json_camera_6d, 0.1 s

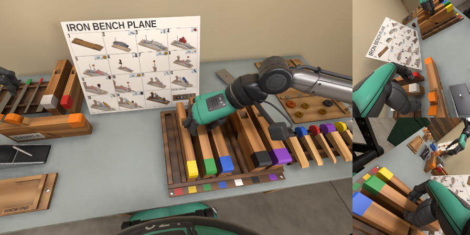R 72 33 445, -3 45 89, -99 11 -9, 20, tips 15 29 124, 24 64 125, 7 64 125, -10 43 56, -22 41 51. L -460 -61 401, -2 55 83, -88 38 -27, 51, tips 15 -14 124, 23 -79 125, 6 -80 125, -10 -40 66, -21 -39 59. Base. Camera 1276, 2 -56 -83
{"right": {"position": [0.072, 0.033, 0.445], "rotation": [0.134, 0.886, -0.444, -0.991, 0.106, -0.088], "gripper": 0.020, "thumb": [0.015, 0.029, 0.124], "index": [0.024, 0.064, 0.125], "middle": [0.007, 0.064, 0.125], "ring": [-0.010, 0.043, 0.056], "little": [-0.022, 0.041, 0.051]}, "left": {"position": [-0.460, -0.061, 0.401], "rotation": [0.469, 0.742, -0.479, -0.883, 0.382, -0.271], "gripper": 0.051, "thumb": [0.015, -0.014, 0.124], "index": [0.023, -0.079, 0.125], "middle": [0.006, -0.080, 0.125], "ring": [-0.010, -0.040, 0.066], "little": [-0.021, -0.039, 0.059]}, "base": [0.000, 0.000, 0.000]}

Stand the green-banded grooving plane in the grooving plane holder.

{"right": {"position": [0.072, 0.038, 0.445], "rotation": [0.134, 0.887, -0.442, -0.990, 0.106, -0.089], "gripper": 0.006, "thumb": [0.017, 0.056, 0.115], "index": [0.022, 0.051, 0.121], "middle": [0.005, 0.051, 0.119], "ring": [-0.010, 0.043, 0.056], "little": [-0.021, 0.040, 0.052]}, "left": {"position": [-0.460, -0.061, 0.401], "rotation": [0.469, 0.742, -0.479, -0.883, 0.382, -0.271], "gripper": 0.051, "thumb": [0.015, -0.014, 0.124], "index": [0.023, -0.080, 0.125], "middle": [0.006, -0.080, 0.125], "ring": [-0.010, -0.040, 0.066], "little": [-0.021, -0.039, 0.059]}, "base": [0.000, 0.000, 0.000]}
